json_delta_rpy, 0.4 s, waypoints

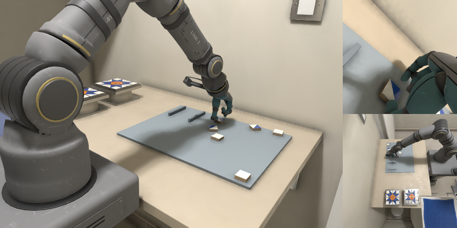R 606 -33 20, 0 0 -100, 99 -13 0, 21, tips 14 16 91, 14 63 91, 5 36 62. Base. Camera -129 -400 346, 74 57 -36, 62 -78 3

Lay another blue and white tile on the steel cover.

{"arm": {"position": {"x": 0.1, "y": 0.4, "z": -11.8}, "thumb": {"thumb_x": 0.1, "thumb_y": 0.2, "thumb_z": 0.0}, "index": {"index_x": 0.0, "index_y": -0.1, "index_z": 0.8}, "middle": {"middle_x": 0.0, "middle_y": 0.0, "middle_z": 0.1}}, "base": {"forward": 0.1, "left": 0.1, "turn_left": 0.0}}
